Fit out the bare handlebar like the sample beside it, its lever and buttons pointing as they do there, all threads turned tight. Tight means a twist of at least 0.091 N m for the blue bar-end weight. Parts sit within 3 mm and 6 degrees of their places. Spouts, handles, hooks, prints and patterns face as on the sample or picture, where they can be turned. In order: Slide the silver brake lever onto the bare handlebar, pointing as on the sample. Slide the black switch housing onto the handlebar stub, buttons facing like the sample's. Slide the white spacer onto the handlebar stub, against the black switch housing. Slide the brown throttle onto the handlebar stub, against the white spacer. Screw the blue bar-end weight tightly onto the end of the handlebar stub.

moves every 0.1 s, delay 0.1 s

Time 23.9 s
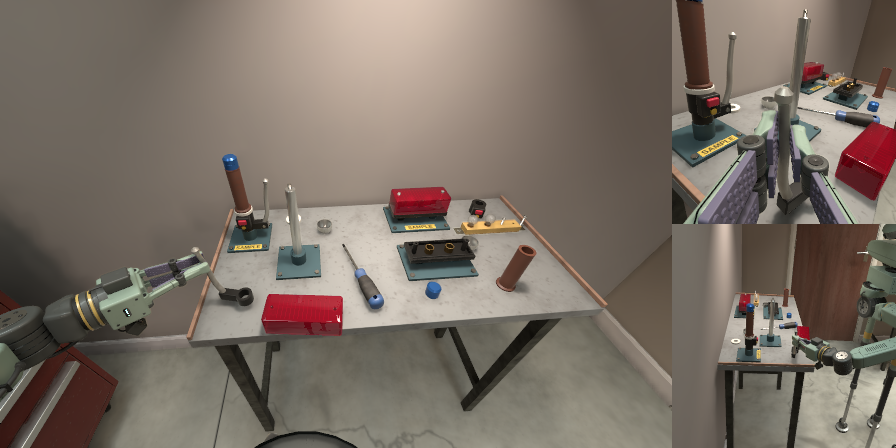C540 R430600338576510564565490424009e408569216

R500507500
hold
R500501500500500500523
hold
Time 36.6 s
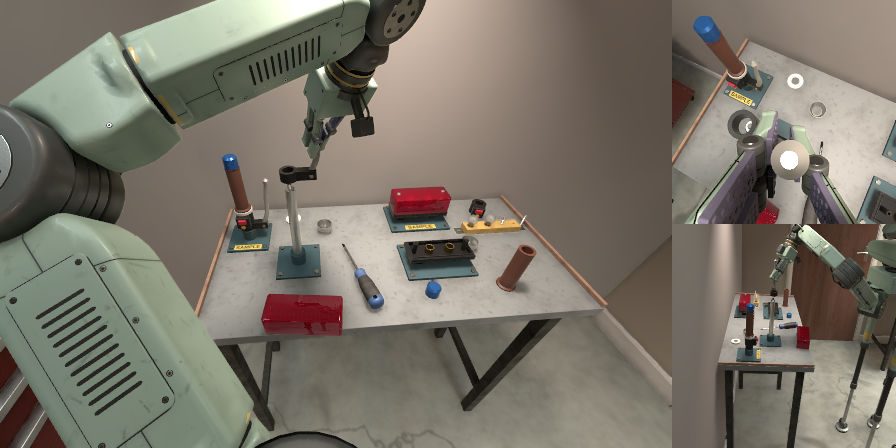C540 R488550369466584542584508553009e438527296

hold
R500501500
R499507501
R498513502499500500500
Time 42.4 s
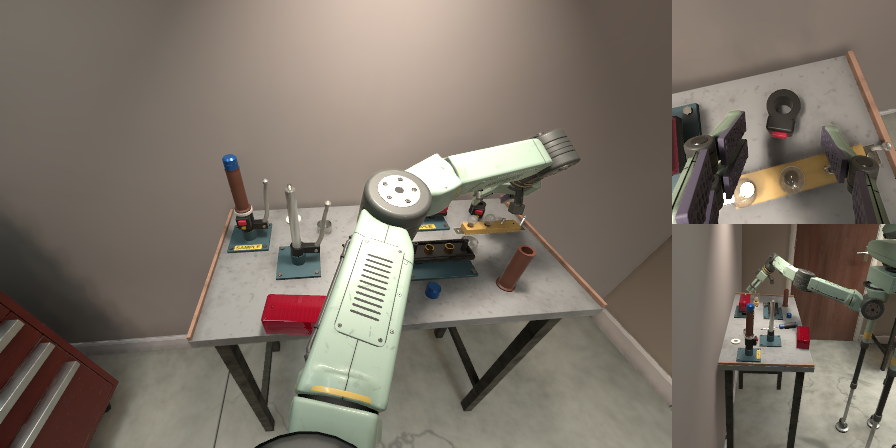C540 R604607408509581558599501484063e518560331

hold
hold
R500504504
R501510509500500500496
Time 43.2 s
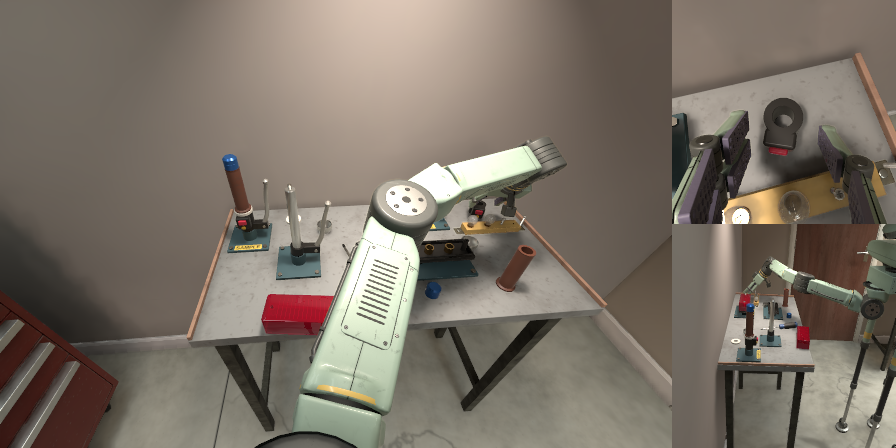C540 R604613414509581558599500484056e521565331

R502517512500500500500
R501512509
R501506505
R501502502
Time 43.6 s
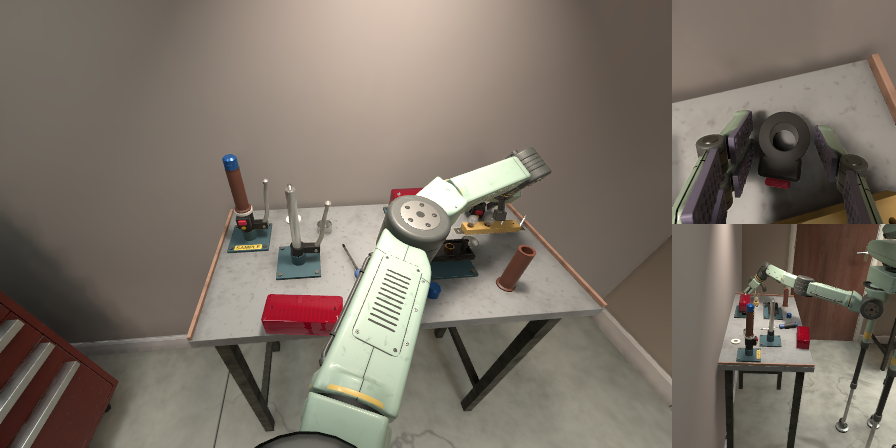C540 R605621419510581558599500484052e527571329

hold
hold
R500500500500500500484
hold
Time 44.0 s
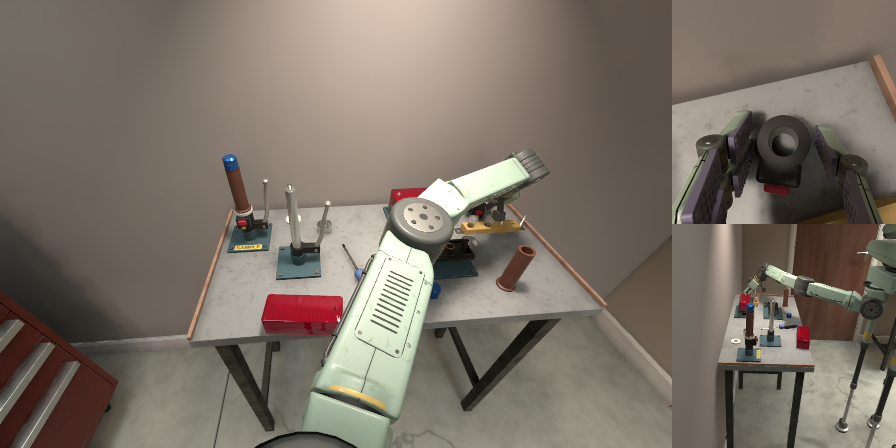C540 R606621420510581558599500484052e528571329

hold
hold
hold
hold
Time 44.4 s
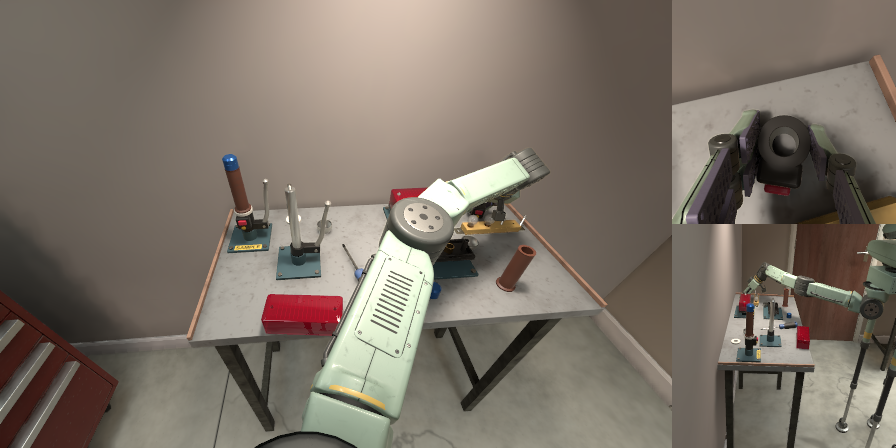C540 R605621420510581558599500484040e528571329

R499491499500500500496
R496480498
R488467496500499500500
R480459493500498500500
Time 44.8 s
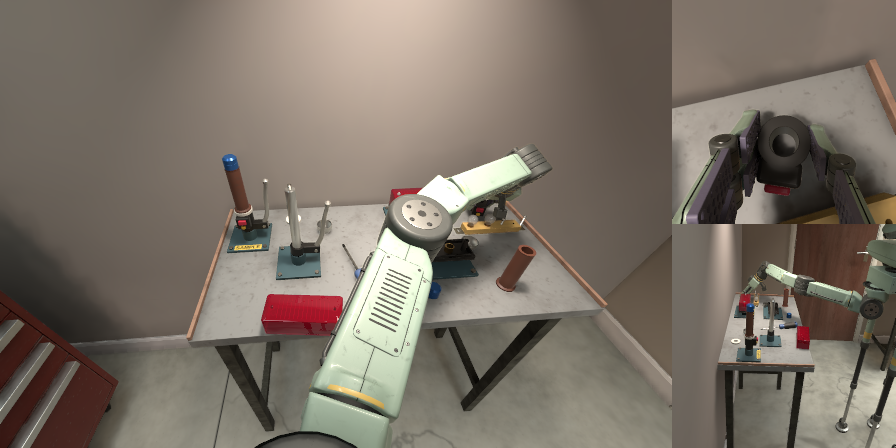C540 R604616419510581558599500484039e524567330

R471457489500497500500e466476508
R466459486499497500500
R463460486499496500500
R463461486499496501500
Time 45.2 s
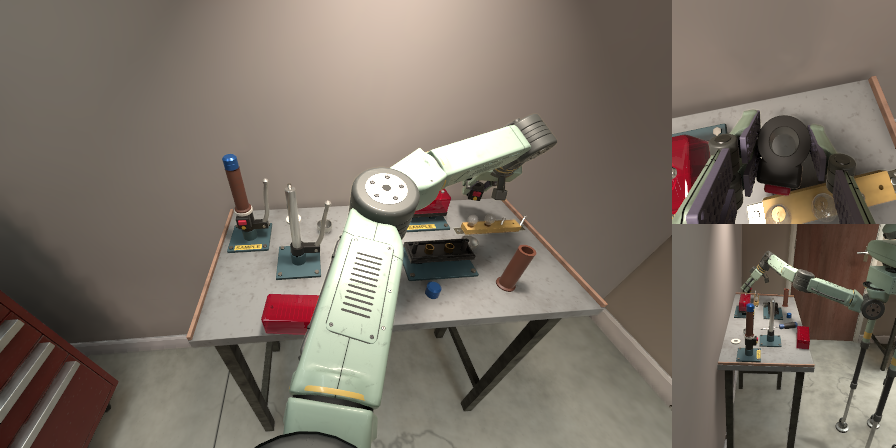C540 R592598414508580559599499488039e507556332

R462462485500496501500
R460465485500497500500
R456470483499497500500
R452476481499496500500e455494496
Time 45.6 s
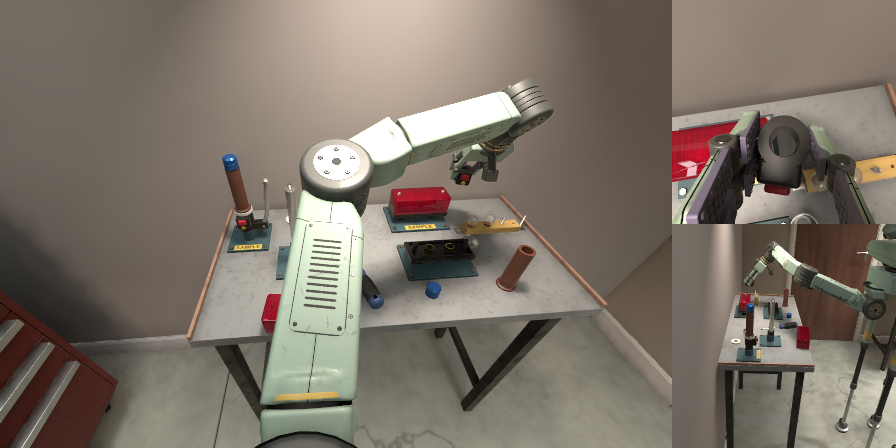C540 R575582407505580560600499493039e490545330

R451484481499496500500e454501496
R449490481499496500500e452498491
R448491480499496501500e453502490
R447491479499496501500e454509490
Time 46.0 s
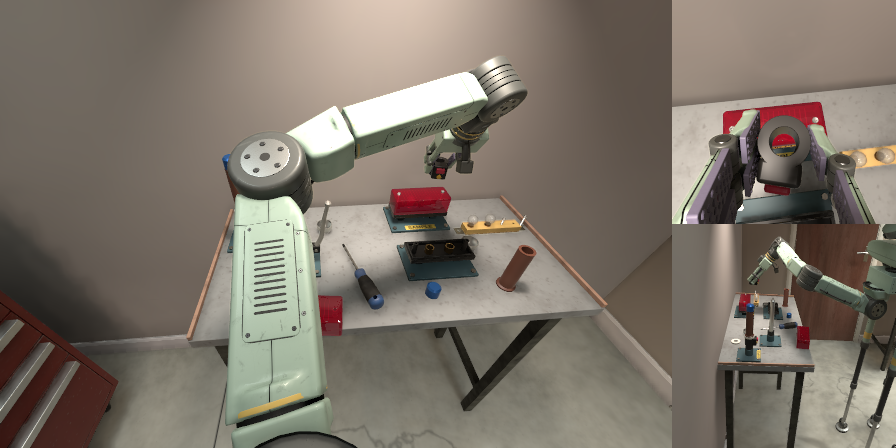C540 R554575399502580559600499499039e469546327

R447492480499496500500e455507486
R447493480499496500500e455502481
R447491480499496501500e457500478
R448491480499497501500
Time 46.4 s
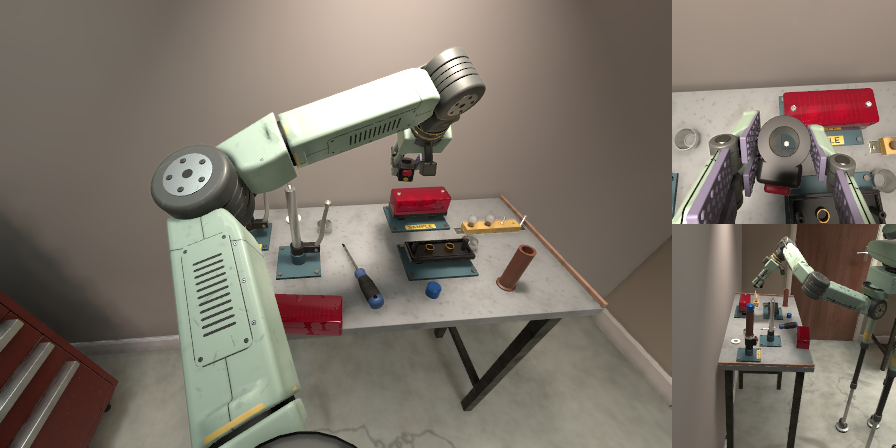C540 R534572391499580559600499503039e454547322

R448491480499497500500
R448490480500496500500
R449487480500496500500
R450485481499496500500
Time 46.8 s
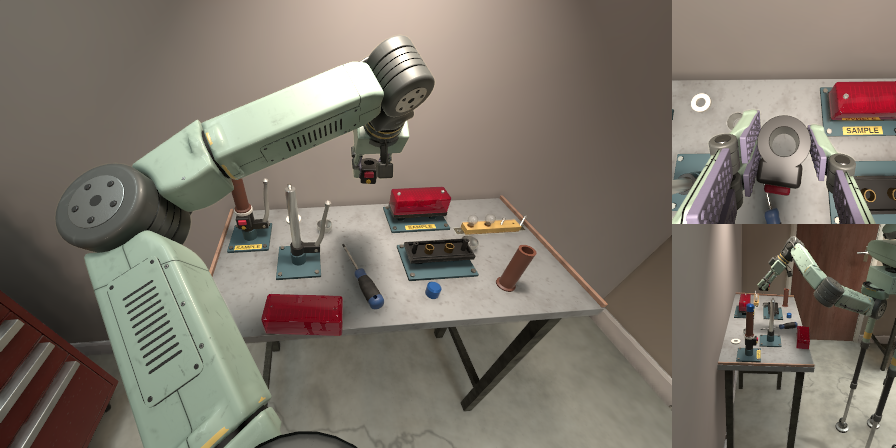C540 R509567381495580559600499509039e433548306

R450484481499496500500
R450484481499496501500
R450487481500495500500
R454493482500494500500
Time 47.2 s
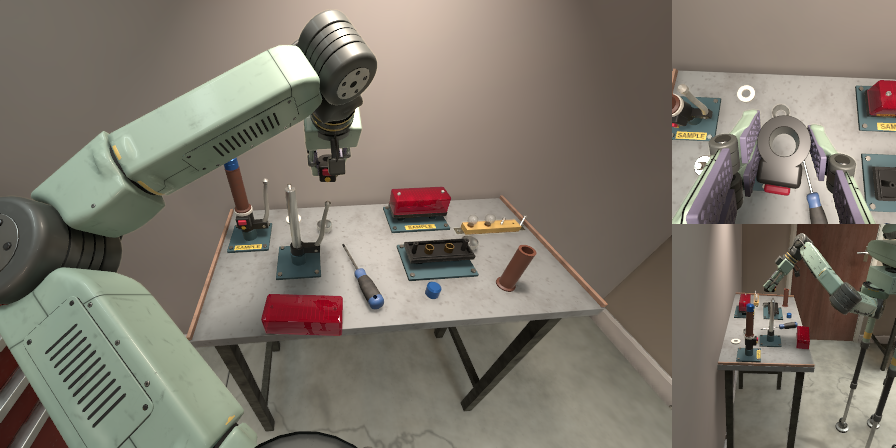C540 R488560373492581559599500514039e421548292

R463500486500493500500
R475505490499493500500
R489504496
hold
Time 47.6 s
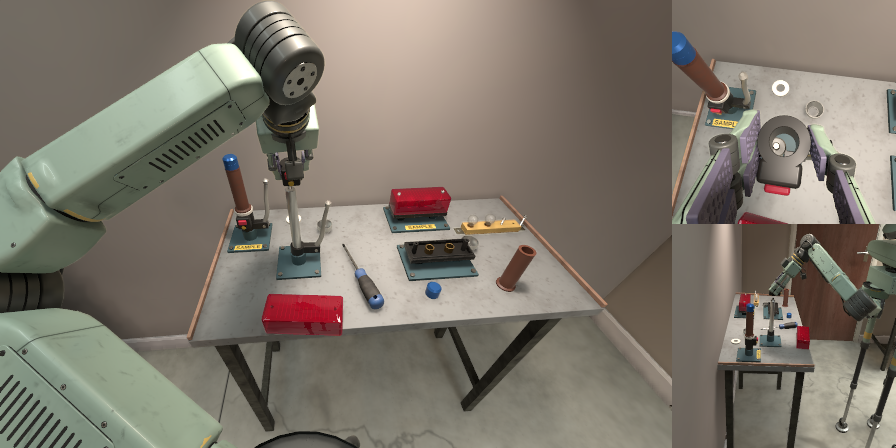C540 R474561367487581558597499523039e416550284

R500500500
hold
R500501500
R500507501501500501500
R500513501
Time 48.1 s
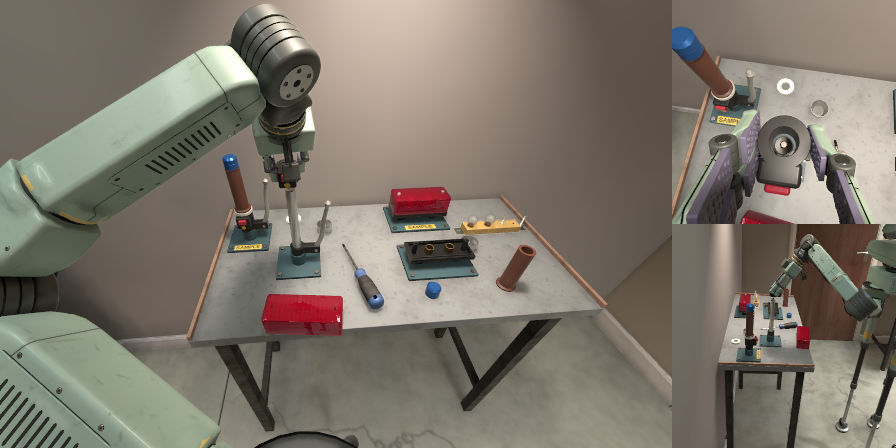C540 R474561367487581557597499523039e416550284

R500514501
R500513500
R500514499
R499517500
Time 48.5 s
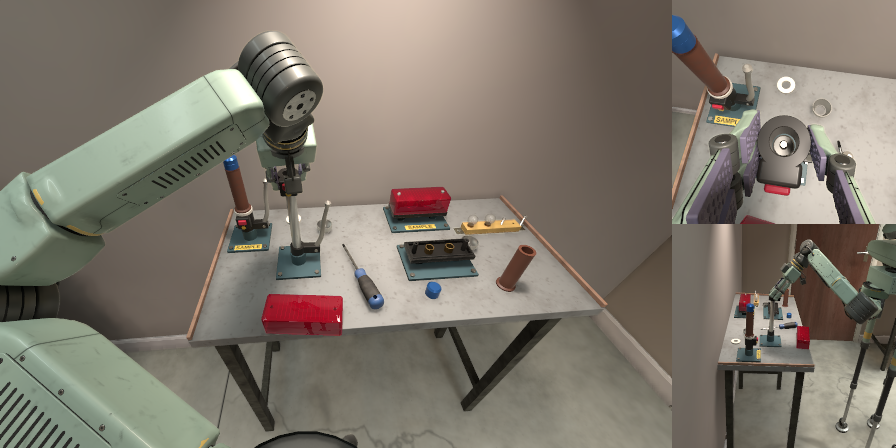C540 R474567367486580558597500523039e414553283

R500525500
R500533500
R500538500
R500540500e494523498
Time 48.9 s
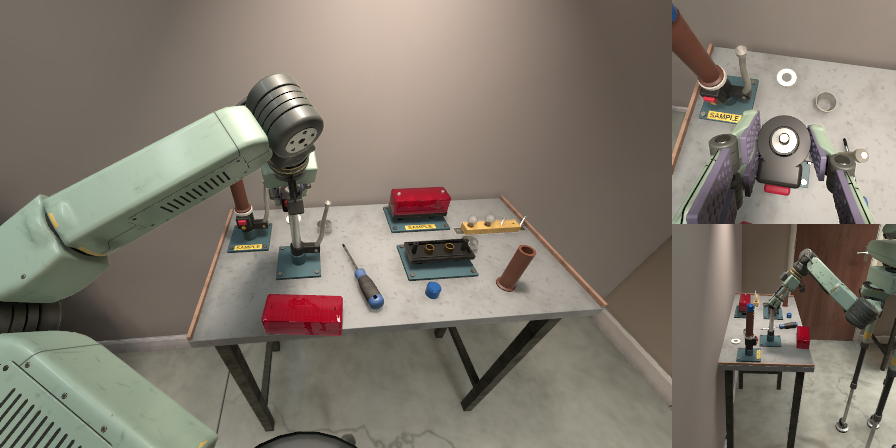C540 R474577367486580558597500524039e413558282

R500541500e495524499
R500540500e495524498
R500537499
R500533499
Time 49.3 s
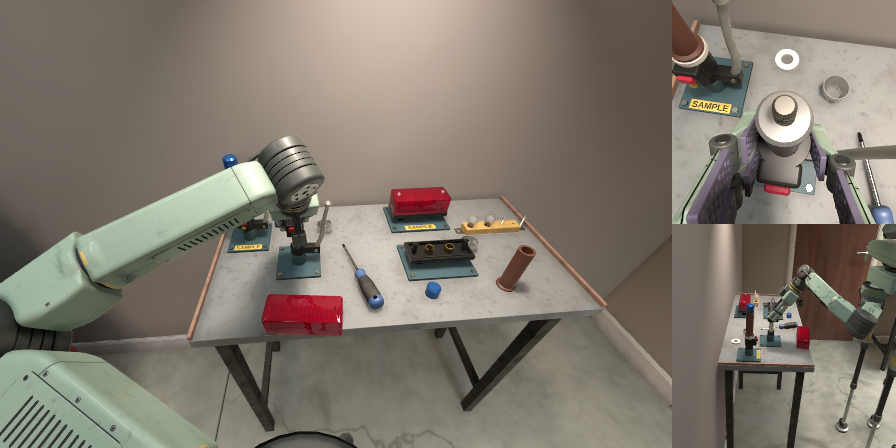C540 R474597367486580558597500523039e410570281

R500525500
R500516500
R500508500
hold
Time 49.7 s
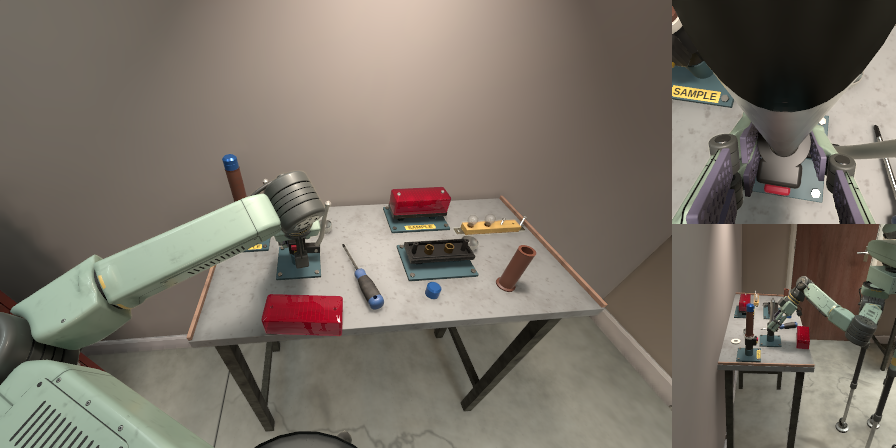C540 R474606367486580558597500523039e409573281

hold
R500501500500500500512
hold
hold
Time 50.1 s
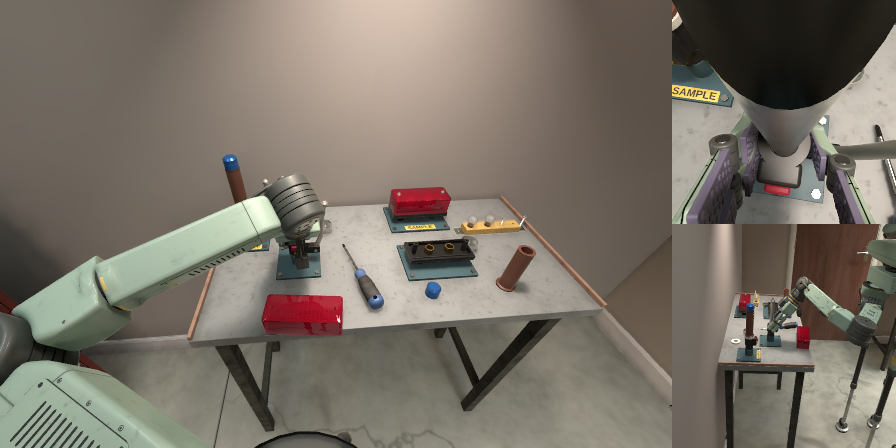C540 R474607367486580558597500523041e409574281

R500500500
hold
hold
R502496492
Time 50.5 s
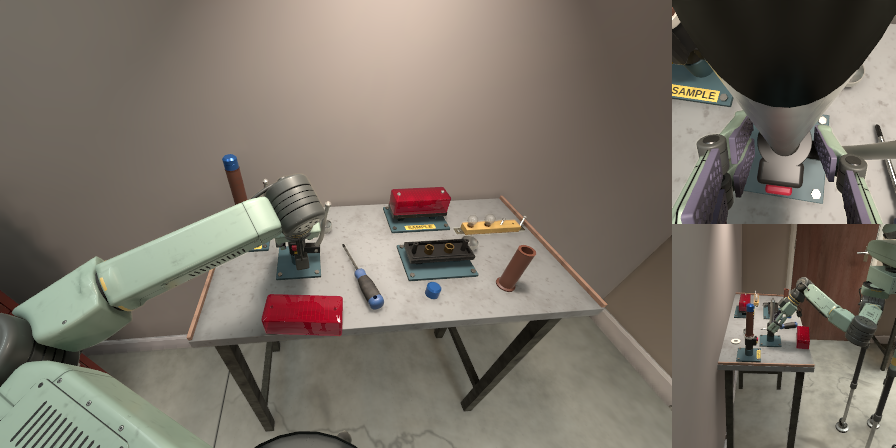C540 R474607367486580558597500523052e409574281

R504491483499500500500
R506481476498500499500
R506472476496500499503
R501466496492499498500e506480509
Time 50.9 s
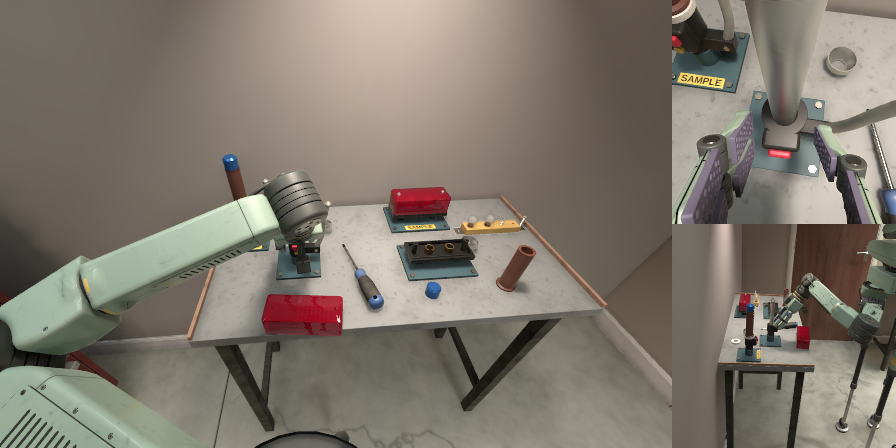C540 R476599358487582556597500523053e409569278

R496464521489499497500e513480523
R493465537488499497500
R492468541488499498500
R492468542489500497500
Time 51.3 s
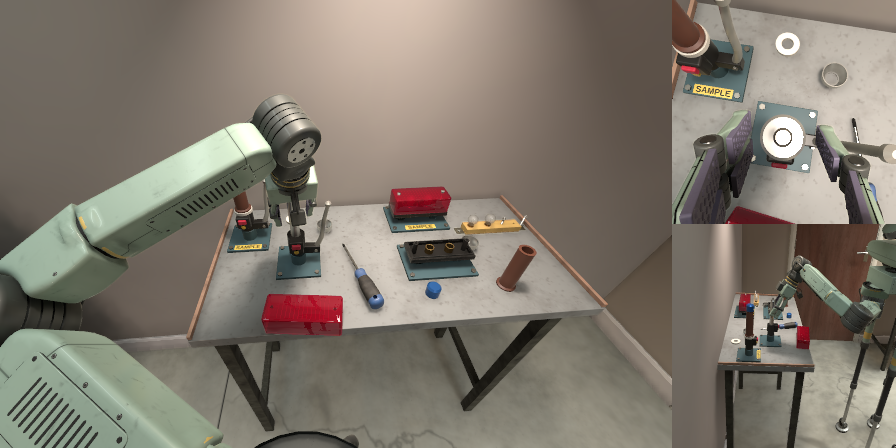C540 R473584371489591541597500525054e416559290

R491468542489500497504
R490469542489499498500
R491470542490499498504
R492471540490499498500
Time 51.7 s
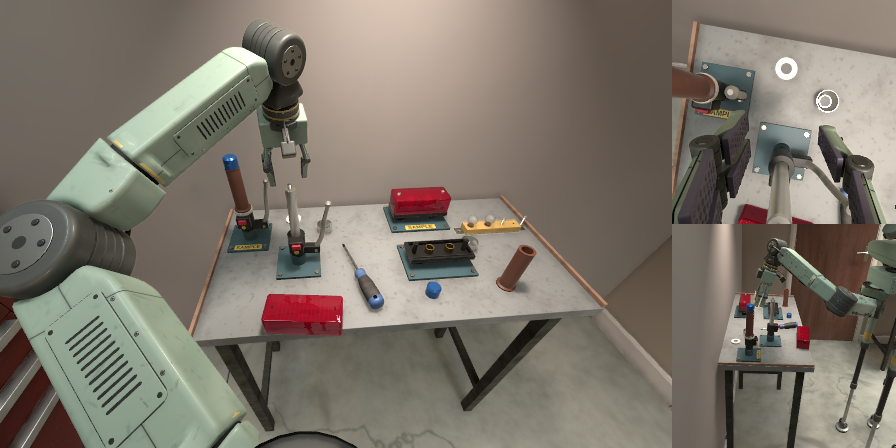C540 R470570389494597524597500526059e430549304

R492474537491499498500
R493486535492499498500
R493505535492499498500
R494527526494499500500
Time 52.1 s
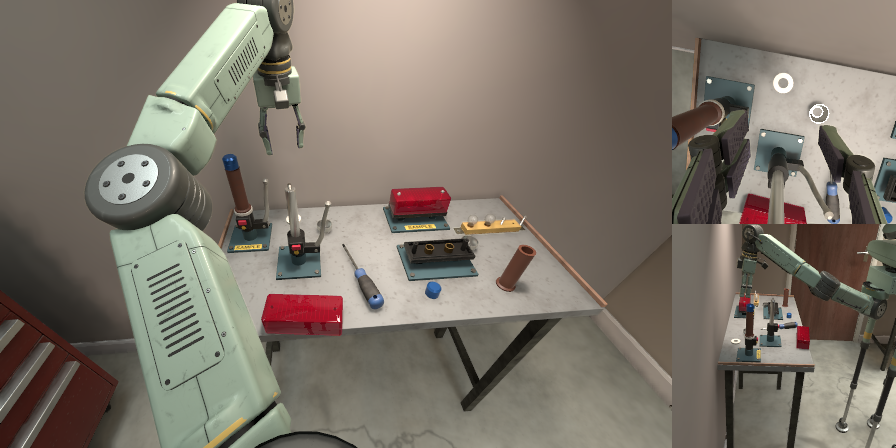C540 R467565404499600510596499527059e451544319

R497545513
R497554504
R498555500
R500553500
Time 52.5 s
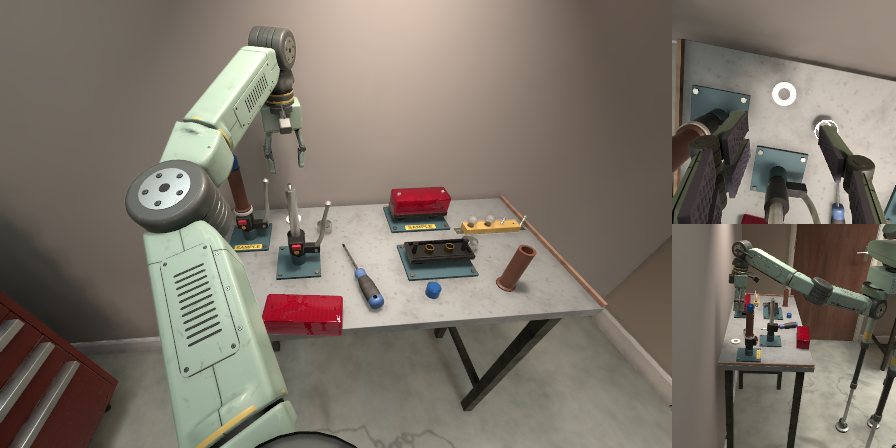C540 R466585407497600508596500527059e446554320

R500551500e483532498
R500542500e488528499
R500530500500500499500e492517498
R500517500
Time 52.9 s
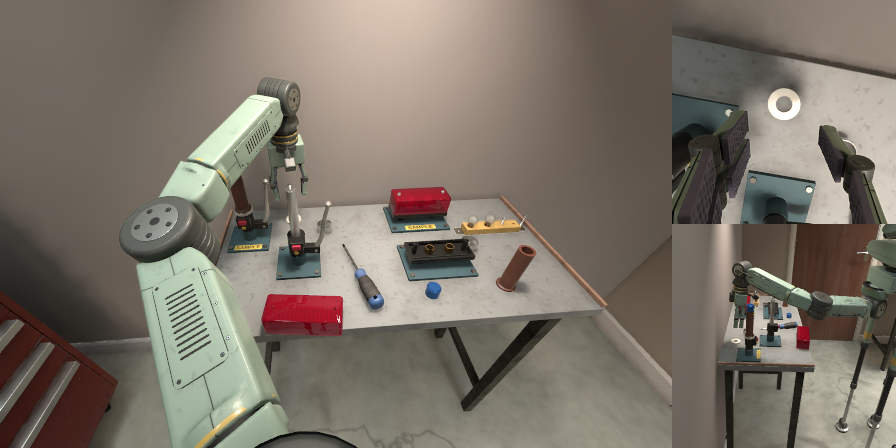C540 R466604407498600508596500527059e441565319

hold
R500501500
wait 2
R500504501
R500509501
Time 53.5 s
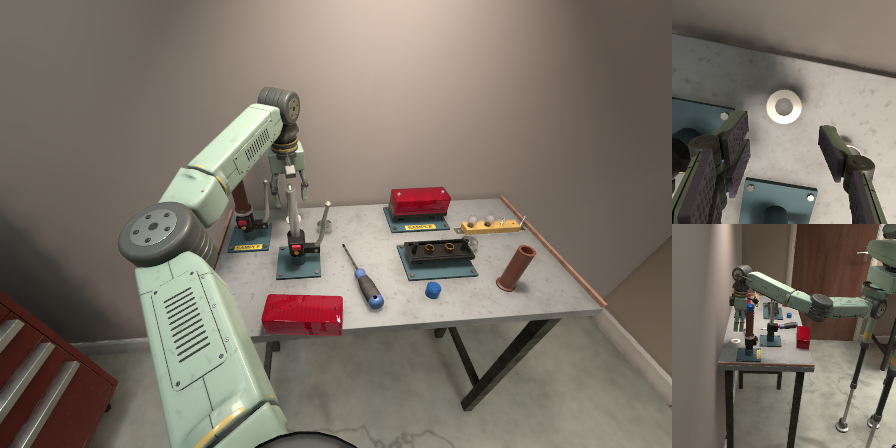C540 R466606407498600508596500527059e440566319

R499518502
R499525503500500500496
R499528503
R500527502
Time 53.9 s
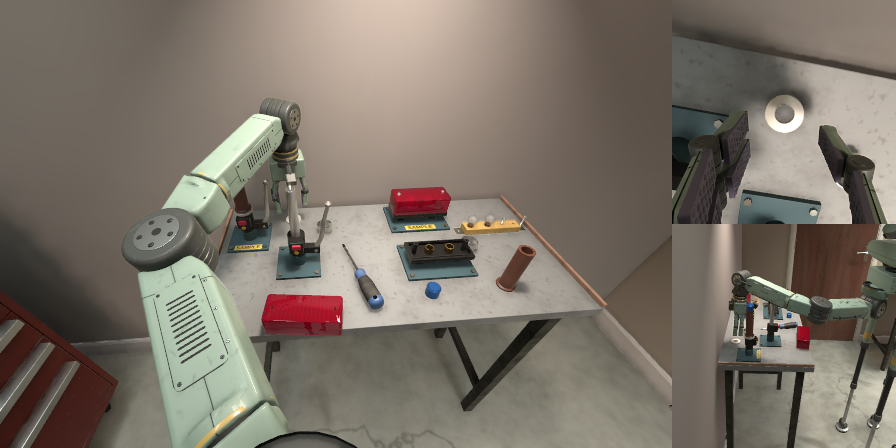C540 R465614408498600508596500527057e440571319

R499523502
R500518502
R500510501
R500505500
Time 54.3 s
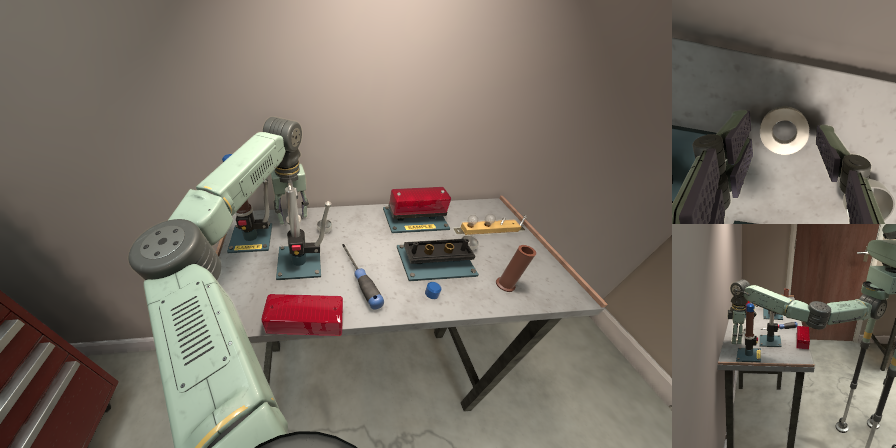C540 R465623409498600508596500527055e440574319

hold
hold
R500500500500500500487
hold
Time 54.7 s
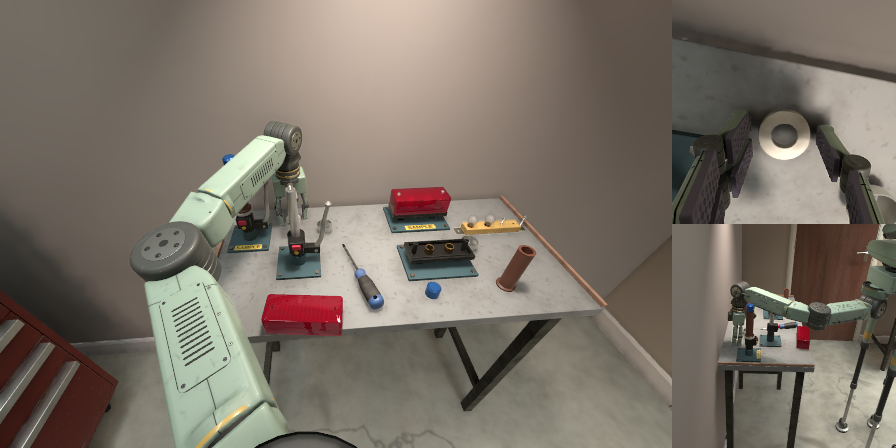C540 R465624409498600508596500527055e439575319

hold
hold
hold
R500500500500500500497
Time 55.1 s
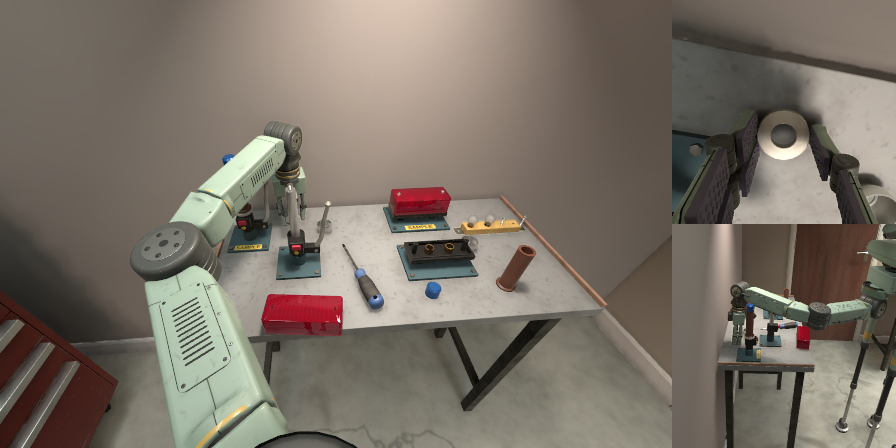C540 R465624409498600508596500527043e439575319

hold
hold
R500500500500500500496
R500500500500500500508
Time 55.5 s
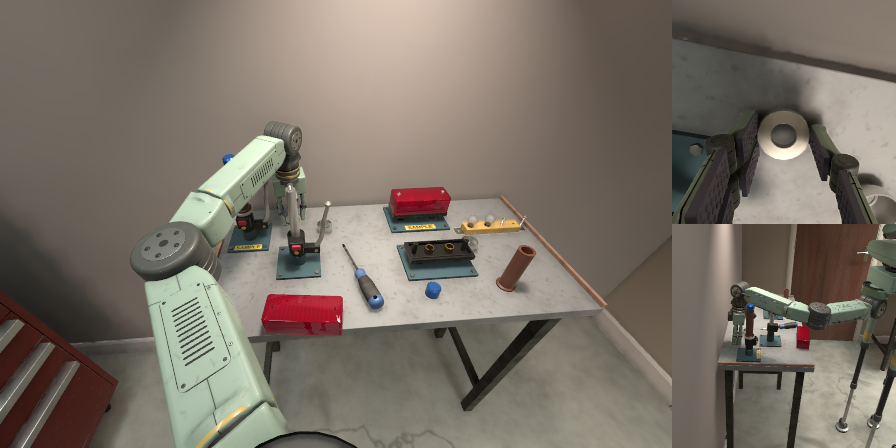C540 R465624409498600508596500527043e439575319

hold
hold
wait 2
R501492499
R502482499
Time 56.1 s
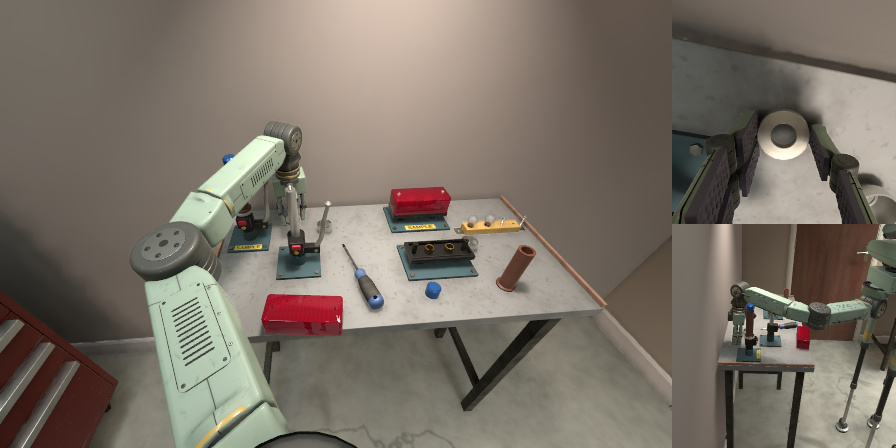C540 R465624409498600508596500527043e439574319

R504470495500501500500
R507462491499502501500
R511457487500503500500
R515456484500503500500
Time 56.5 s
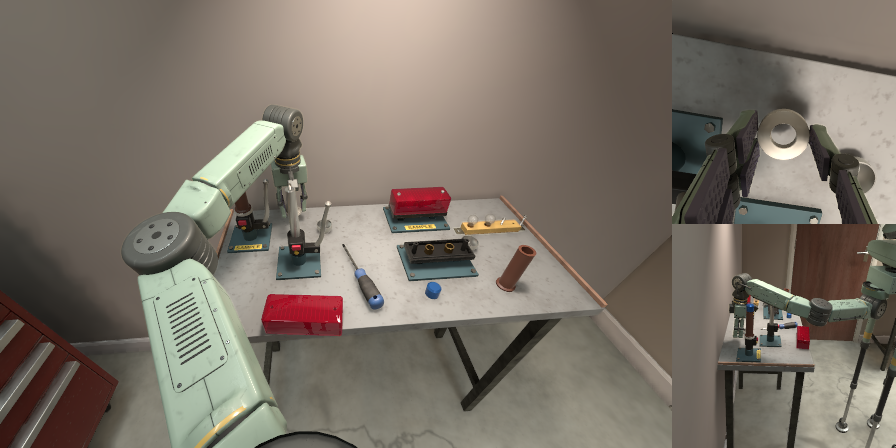C540 R468610406498600508597500525043e439567318

R515456481499503500500
R516456480499504500500e501470493
R515457480499504500500e500471490
R513456478499504500500
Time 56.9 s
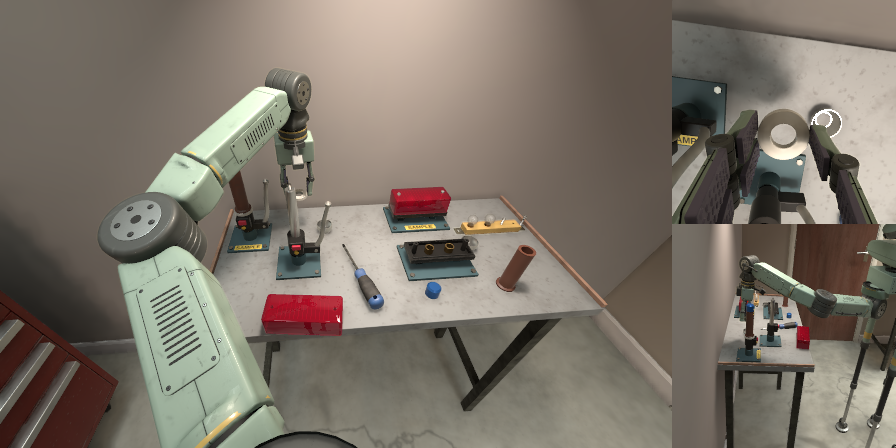C540 R474591398498600508598501520043e439555315

R507458475499504499500
R501460471500504499500
R495462468500504500500
R491466466499504500500
